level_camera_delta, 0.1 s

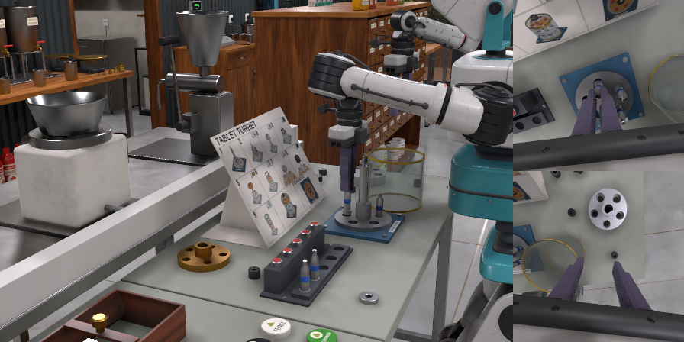R 420 365 1806, 0 100 0, 66 0 75, 54. L 230 509 1531, 0 100 0, 60 0 80, 9. Base. Camera 614, 0 29 96, 100 2 0

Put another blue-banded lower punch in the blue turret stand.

R500500500 L499513500500500500491 B500500500
